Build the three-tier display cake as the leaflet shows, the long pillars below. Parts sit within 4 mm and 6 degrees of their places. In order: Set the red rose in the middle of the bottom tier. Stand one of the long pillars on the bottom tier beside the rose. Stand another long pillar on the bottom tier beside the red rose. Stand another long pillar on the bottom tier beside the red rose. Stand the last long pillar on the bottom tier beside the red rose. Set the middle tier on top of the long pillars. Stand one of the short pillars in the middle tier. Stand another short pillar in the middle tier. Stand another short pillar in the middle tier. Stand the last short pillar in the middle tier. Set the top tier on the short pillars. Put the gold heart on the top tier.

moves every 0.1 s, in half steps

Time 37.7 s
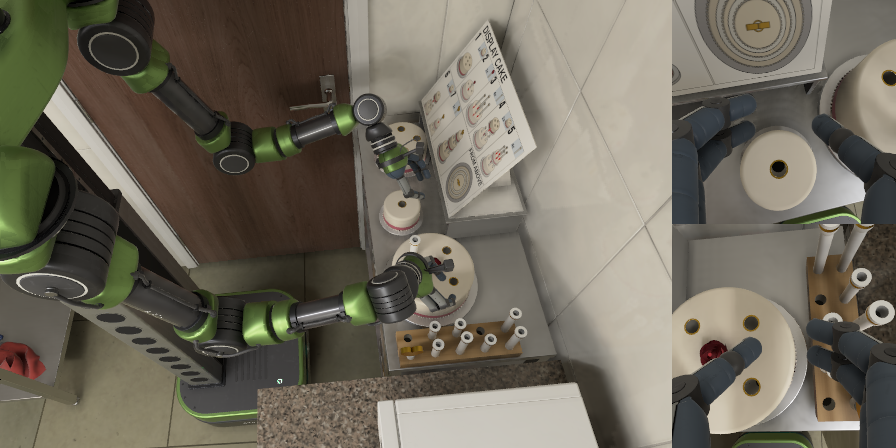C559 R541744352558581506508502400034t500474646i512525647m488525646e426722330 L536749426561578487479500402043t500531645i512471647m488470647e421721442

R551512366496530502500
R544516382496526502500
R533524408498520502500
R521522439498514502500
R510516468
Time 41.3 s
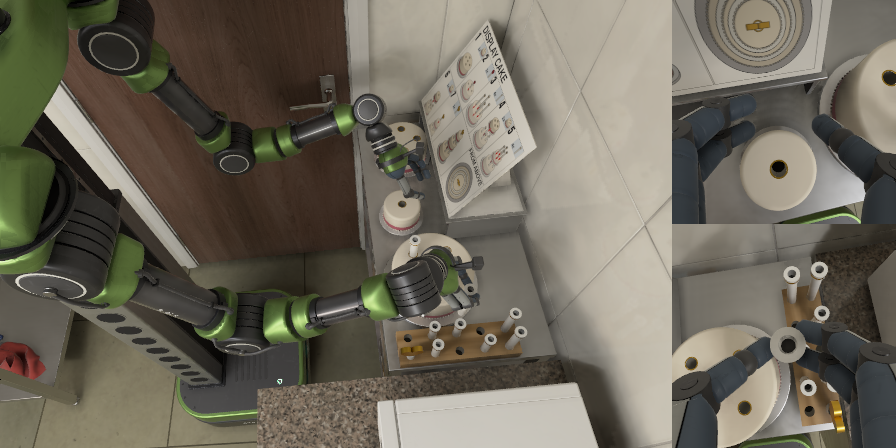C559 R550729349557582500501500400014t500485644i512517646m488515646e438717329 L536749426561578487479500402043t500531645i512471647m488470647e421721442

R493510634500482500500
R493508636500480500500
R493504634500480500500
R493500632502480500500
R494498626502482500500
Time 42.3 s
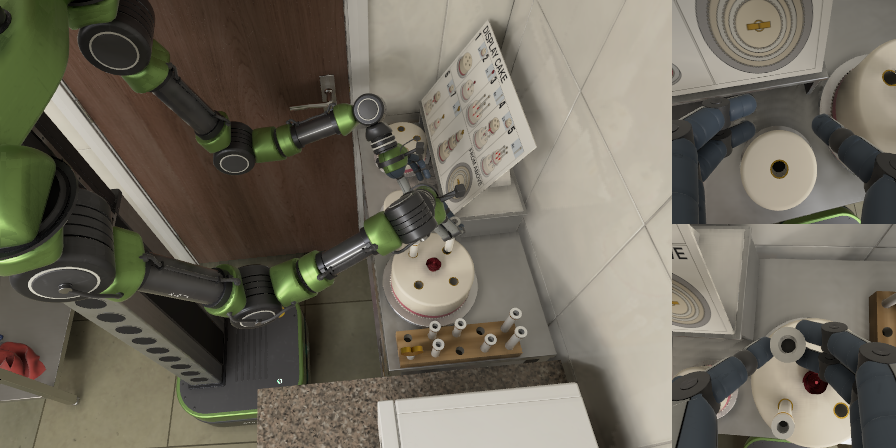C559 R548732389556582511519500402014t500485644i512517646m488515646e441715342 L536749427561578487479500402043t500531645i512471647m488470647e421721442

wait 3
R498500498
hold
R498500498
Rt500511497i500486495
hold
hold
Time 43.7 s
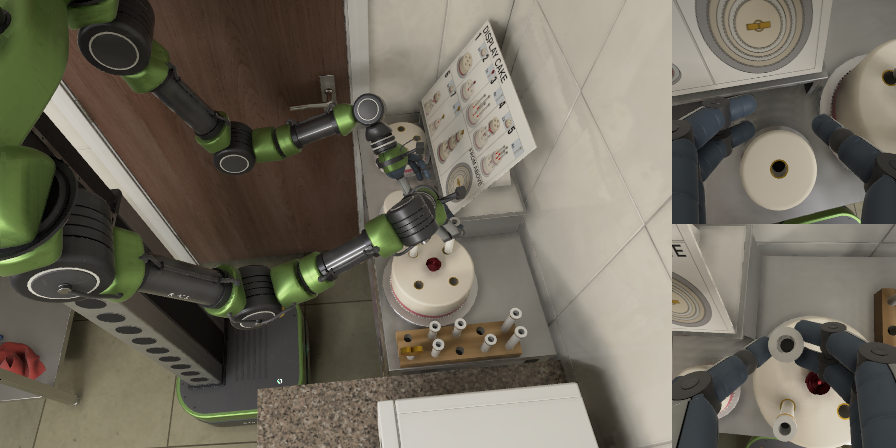C559 R548734389555583513519502402014t500484645i512516646m488514646e442715341 L536749427561578487479500402043t500531645i512471647m488470647e421721442

R498554500
R496572500
R496588498t500515493i500487495m500492497
R500574500t500516492i500489495m500490496
R498550500t500517492i500487495m500489496
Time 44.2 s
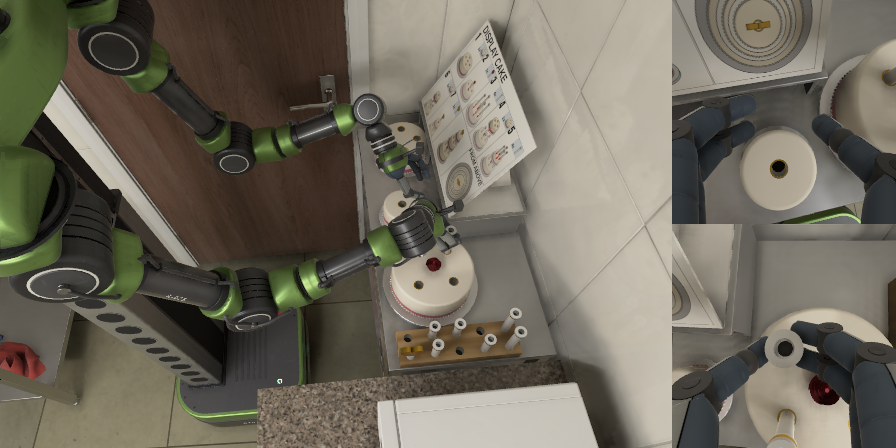C559 R548746389554583513519503402010t500486644i512514645m488514645e439716341 L536749426561578487479500402043t500531645i512471647m488470647e421721442

Ri500487494
Rm500488496
hold
hold
hold
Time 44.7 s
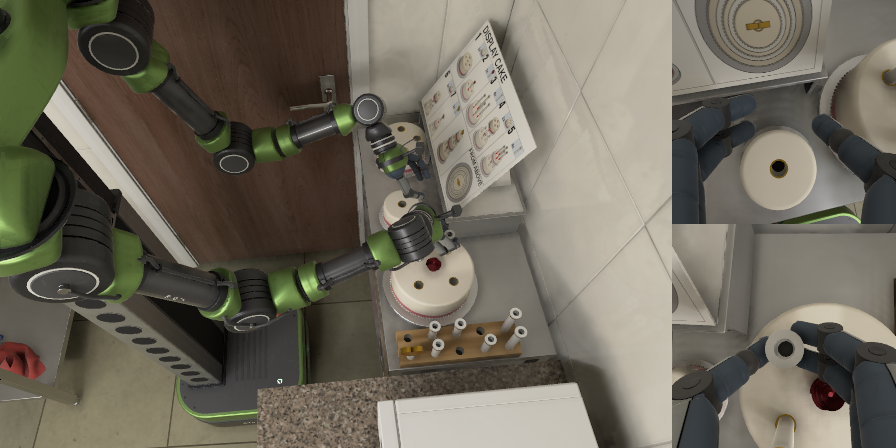C559 R548750389554583513519503402010t500487644i512513645m488514645e439716340 L536749426561578487479500402043t500531645i512471647m488470647e421721442

R502508500
R504516500
hold
R502508500
hold
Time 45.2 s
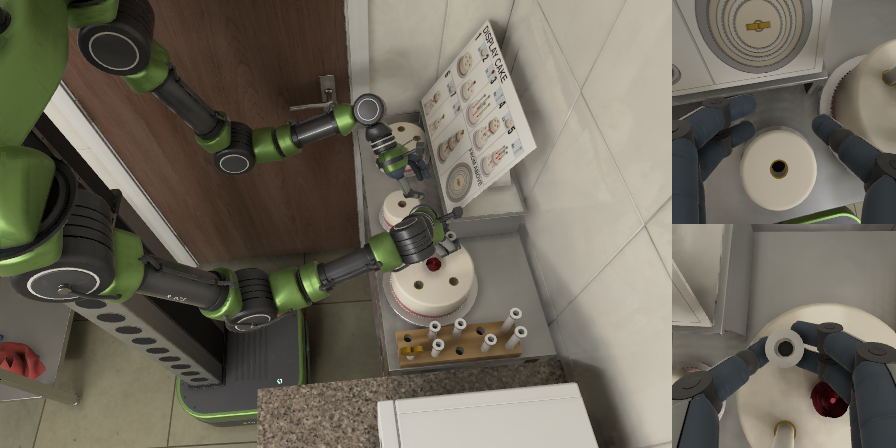C559 R549752389554583513519502402010t500486644i512513645m488514645e439716340 L536749426561578487479500402043t500531645i512471647m488470647e421721442

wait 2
Rt500508496i500493497m500494498
Rt500499500i500499500m500499500
Rt500499500i500501500m500501500
Rt500498500i500503500m500503500
Rt500497500i500504500m500504500
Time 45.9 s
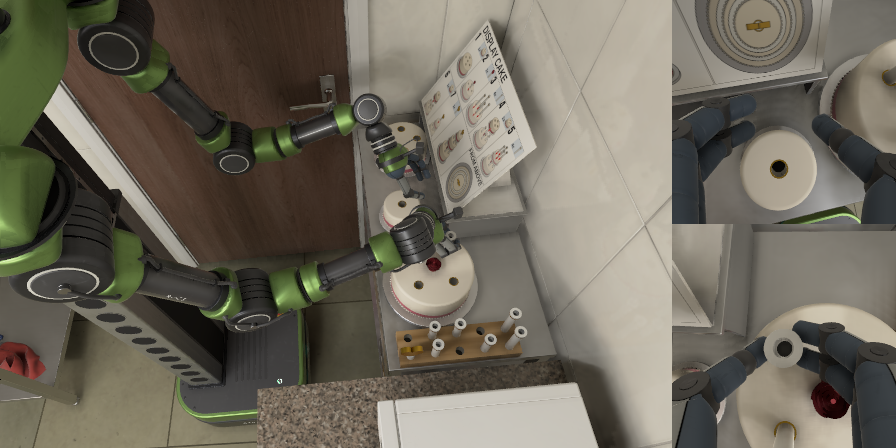C559 R549752389554583513519503402015t500484645i512515645m488515645e439716340 L536749427561578487479500402043t500531645i512471647m488470647e421721442

Rt500491500i500509500m500509501
Ri500508501m500509502
Rt500493501i500506501
Ri500503501m500503501
hold
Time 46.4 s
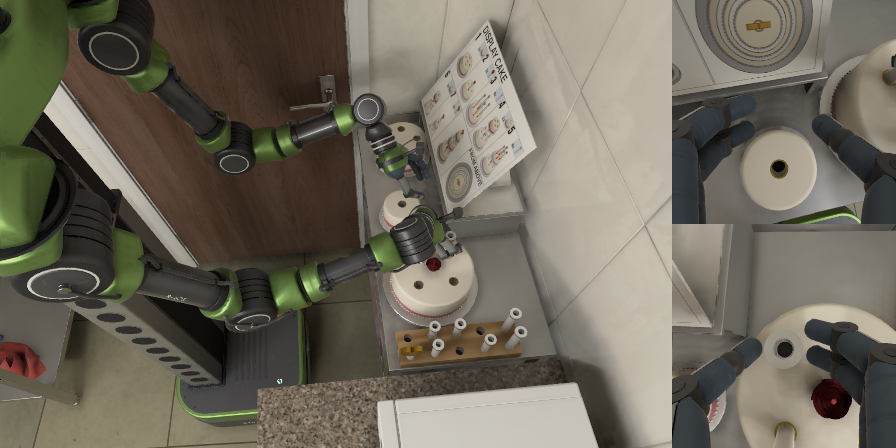C559 R549752389555583513519503402034t500474646i512524646m488525647e439716340 L536749427561578487479500402043t500531645i512471647m488470647e421721442

R498484500i500501500
R498462500i500501500
R504446490500504500500
R515446473500516500500
R528460451498528498500
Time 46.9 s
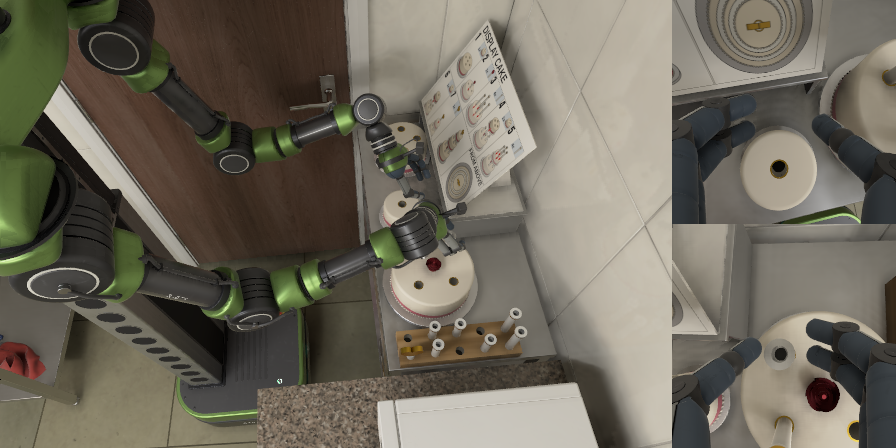C559 R551745387555583511515503401034t500474646i512525646m488525647e440715340 L536749427561578487479500402043t500531645i512471647m488470647e421721442

R539478436498538496500
R546494426496544496500
R548502422496546496500
R548504420496546496500
R550504420496546494500
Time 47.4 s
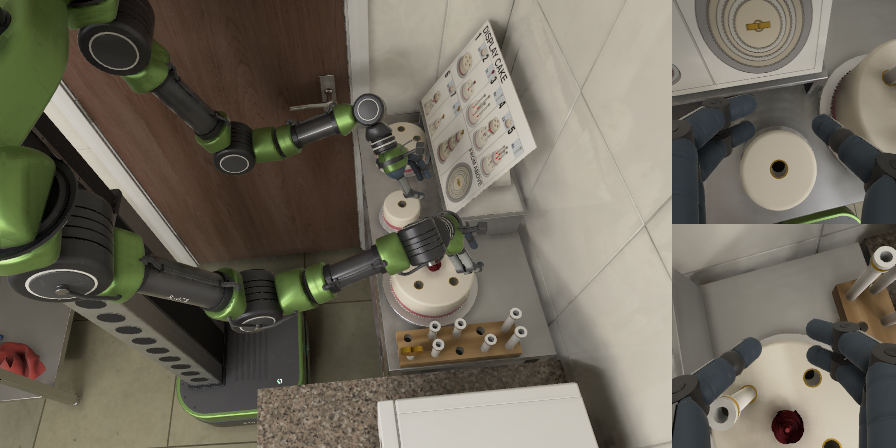C559 R560744372557582492486501401034t500474646i512525646m488525647e442714339 L536749426561578487479500402043t500531645i512471647m488470647e421721442

R550504420498548494500
R550506420498548494500
R550506420496548496500
R550504420496546496500
R548504422496546496500
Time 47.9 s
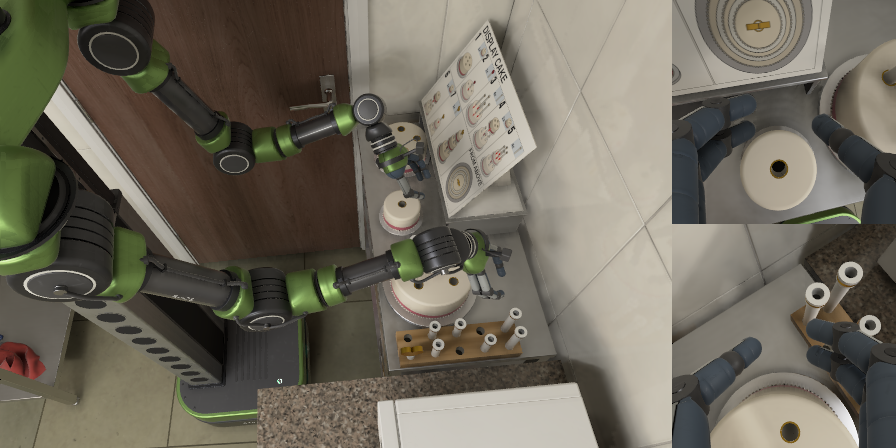C559 R571746356554580472455500411034t500474646i512525646m488525647e448712339 L536749426561578487479500402043t500531645i512471647m488470647e421721442

R548504424496546494500
R541510434496540496500
R533516448498530496500
R520518467498520498500
hold
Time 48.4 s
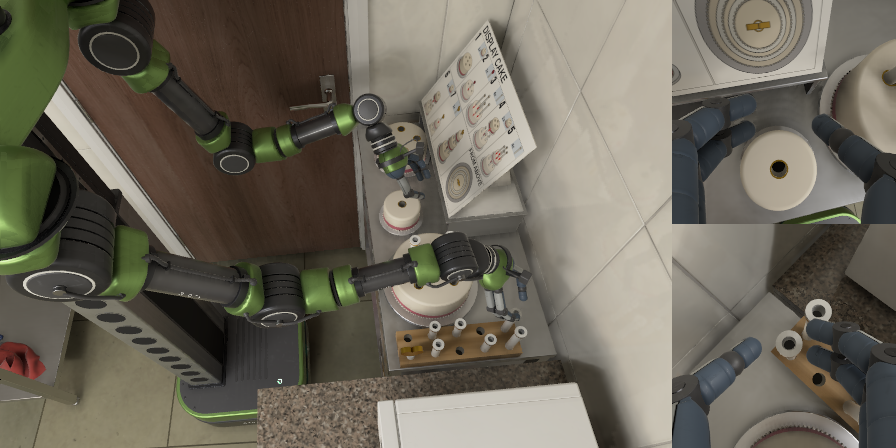C559 R579749345548578459435500424034t500474646i512525647m488525647e455707339 L536749426561578487479500402043t500531645i512471647m488470647e421721442

R502504492
hold
hold
hold
R496514500
R496532500
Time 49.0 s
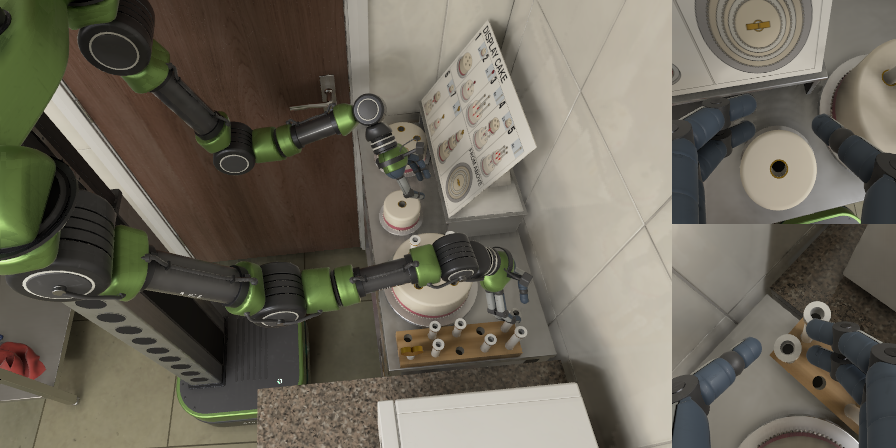C559 R579750344547578459435500424034t500474646i512525646m488525647e455706339 L536749426561578487479500402043t500531645i512471647m488470647e421721442

R494544502
R496546500
R496532500
hold
hold
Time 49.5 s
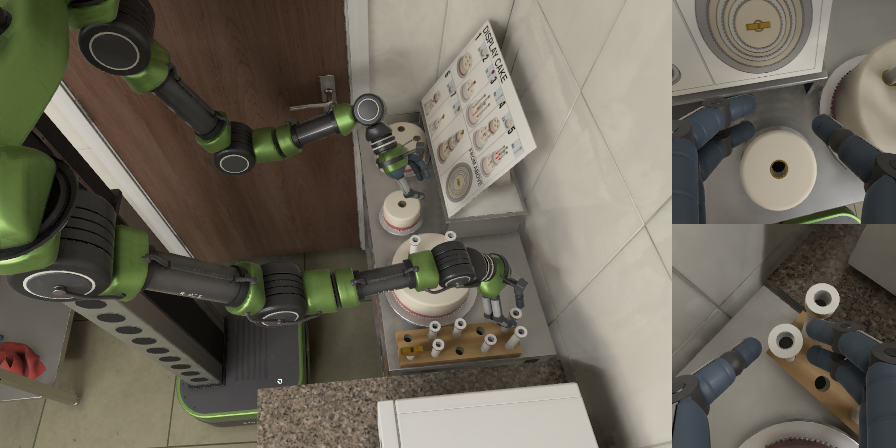C559 R579757344547578459435500424034t500474646i512525646m488525647e455706339 L536749426561578487479500402043t500531645i512471647m488470647e421721442

Rt500505500i500496500m500496500
Rt500512500i500488500m500488500
Rt500512500i500488500m500488500
Rt500505500i500495500m500495500
Rt500505497i500496498m500498498
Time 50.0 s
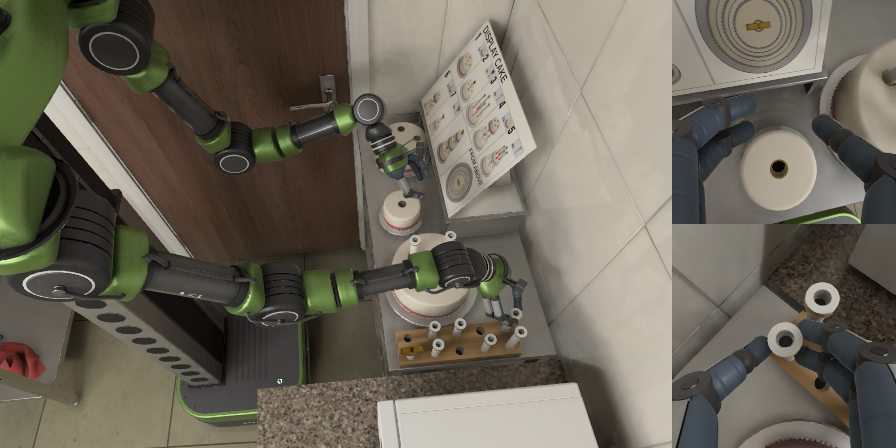C559 R578757344547578459435500424018t500482646i512518647m488515647e455706339 L536749426561578487479500402043t500531645i512471647m488470647e421721442

Rt500513493i500489495m500493496
Rt500520490i500483493m500487494
Rt500516493i500485494m500490496
R498494500t500511496i500486495m500494498
R498474500
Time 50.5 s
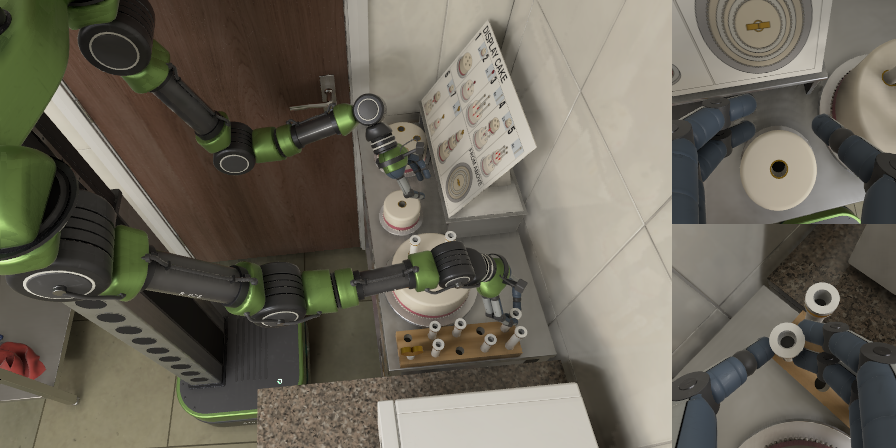C559 R578757344547578459435500424014t500485644i512518647m488513645e455706339 L536749426561578487479500402043t500531645i512471647m488470647e421721442

R498448500
R496416500
R490396503500498500500
R465390514500488500500
R435400527500478500500
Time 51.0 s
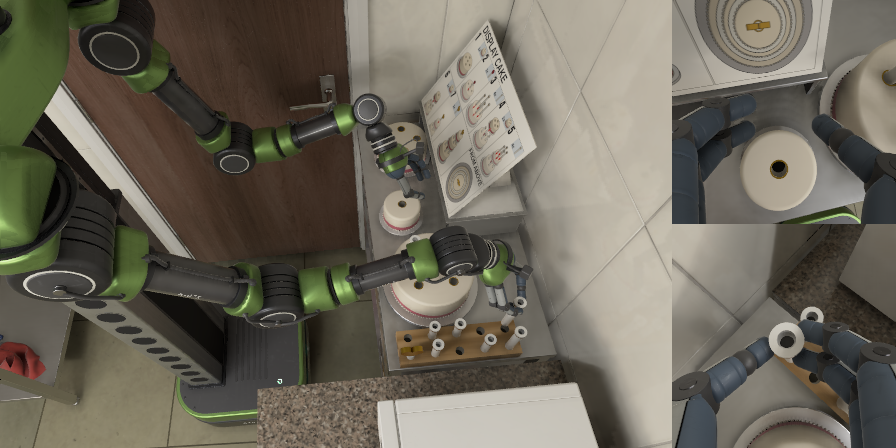C559 R576740345549578460437500422014t500485644i512518647m488513645e454707339 L536749426561578487479500402043t500531645i512471647m488470647e421721442

R406416539500468500500t500513495i500485494m500493498
R388432546500462500500t500515494i500484493m500492497
R379448552500456500500t500517493i500482493m500490497
R373462554500454500500t500518492i500482493m500490496
R371478554500454500500
